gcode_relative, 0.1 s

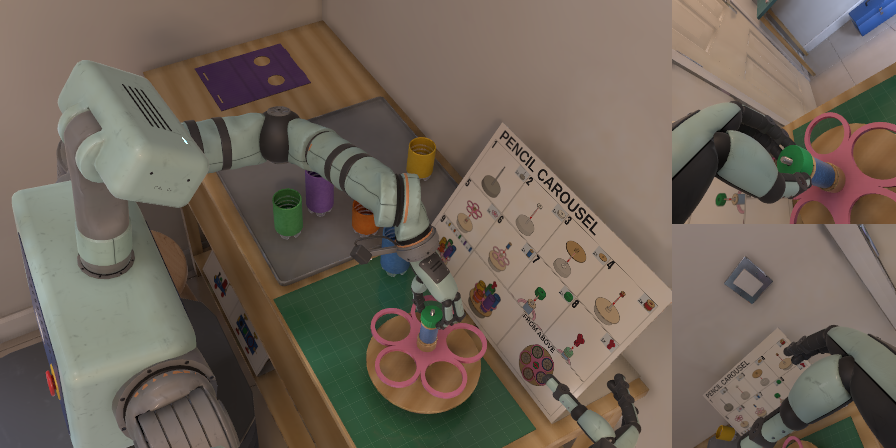R 494 -403 367, 24 97 -7, 90 -25 -37, 81, tips 13 -10 103, 18 89 104, 3 90 105. L 471 -145 182, 0 1 -100, -37 93 1, 25, tips 14 -21 104, 18 -58 105, 3 -58 104. Base. Camera 49 -641 1116, 30 58 -75, 89 -45 1

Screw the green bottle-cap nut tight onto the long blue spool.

T2 G91 G1 X0.0 Y0.0 Z0.0 A-0.1 B0.1 C-10.2 S10.0
